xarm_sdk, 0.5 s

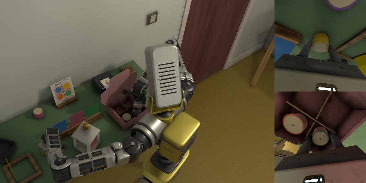R 286 -162 46, 0 0 -100, 57 -82 0, 61. L 501 345 42, 34 1 -94, -3 100 0, 55. Base. Camera -332 820 1592, 35 -54 -76, -79 -61 7
right.set_servo_cartesian([285.9, -162.3, 45.8, 179.9, 0.0, 34.7])
right.set_gripper_position(475)
left.set_servo_cartesian([500.6, 344.5, 41.6, -179.9, 19.8, -178.0])
left.set_gripper_position(428)
base.move(0.0, 0.0, 0.0)

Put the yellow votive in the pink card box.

right.set_servo_cartesian([285.8, -162.4, 59.1, 179.9, 0.0, 34.6])
right.set_gripper_position(453)
left.set_servo_cartesian([500.5, 344.6, 55.0, -179.9, 19.9, -178.0])
left.set_gripper_position(371)
